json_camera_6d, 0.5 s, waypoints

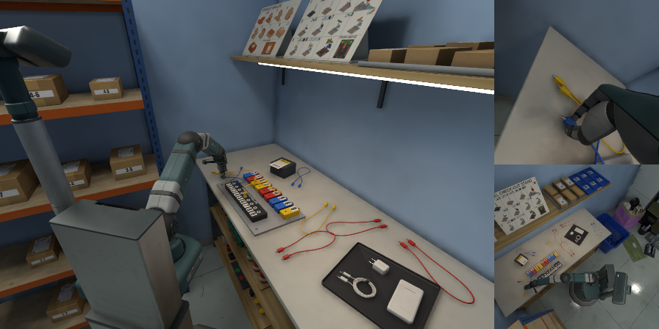R -144 70 1495, 9 90 42, 11 -43 90, 2, tips 15 33 124, 16 56 125, 7 44 63. Base. Camera 742, -3 -89 -45
{"arm": {"position": [-0.144, 0.070, 1.495], "rotation": [-0.990, 0.036, 0.134, 0.105, -0.429, 0.897], "gripper": 0.002, "thumb": [0.015, 0.033, 0.124], "index": [0.016, 0.056, 0.125], "middle": [0.007, 0.044, 0.063]}, "base": [0.000, 0.000, 0.000]}

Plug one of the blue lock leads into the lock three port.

{"arm": {"position": [-0.147, 0.070, 1.494], "rotation": [-0.936, -0.231, 0.265, 0.342, -0.414, 0.844], "gripper": 0.000, "thumb": [0.017, 0.047, 0.119], "index": [0.018, 0.042, 0.119], "middle": [0.007, 0.044, 0.063]}, "base": [0.000, 0.000, 0.000]}
